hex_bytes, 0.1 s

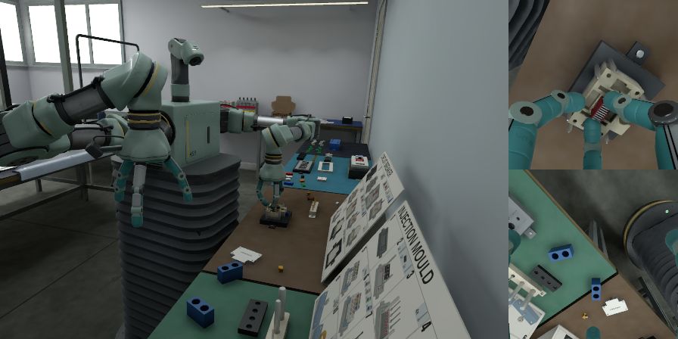R -201 244 614, 0 100 0, -6 0 100, 142, tips 0 -82 147, 71 41 147, -71 41 147. L 75 423 1099, 0 100 0, 68 0 73, 21, tips 0 20 147, 15 -9 146, -16 -10 147. Base. Camera 485, 1 26 96, 100 -4 0

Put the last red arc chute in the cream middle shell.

8008008008008008000008008008008008008008008008007FF801806800800800DF5800800800800800800800800800800800800
